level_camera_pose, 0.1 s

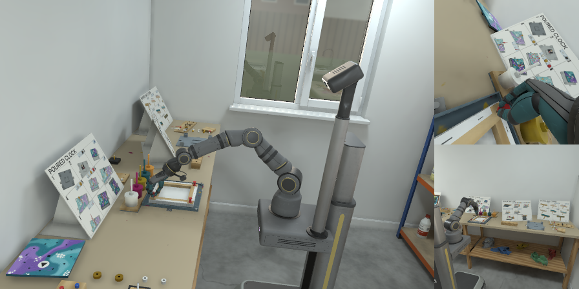R -213 762 1387, -13 99 8, -92 -9 -37, 2, tips 12 32 104, 17 46 105, 3 47 106. Base. Camera 1625, 3 34 94, 100 -9 0
R447690597487599508408491463002t500500500i500500500m500500500 B500500500

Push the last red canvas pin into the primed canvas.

R447690597487599508408491463000t501506498i500493498m501494497
